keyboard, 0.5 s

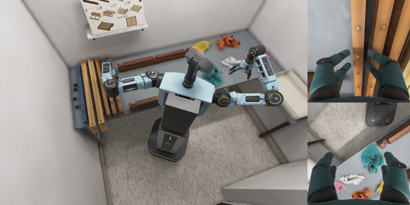R 653 930 746, 0 100 0, -95 0 31, 112, tips 19 -66 131, 19 66 131, -19 66 131, -19 -66 131. L -344 1154 844, 0 100 0, -95 0 -32, 38, tips 19 27 131, 19 -27 131, -19 -27 131, -19 27 131. Base. Camera 1245, 2 88 47, 100 -2 0

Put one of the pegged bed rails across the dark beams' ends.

L> d2 f25 w2
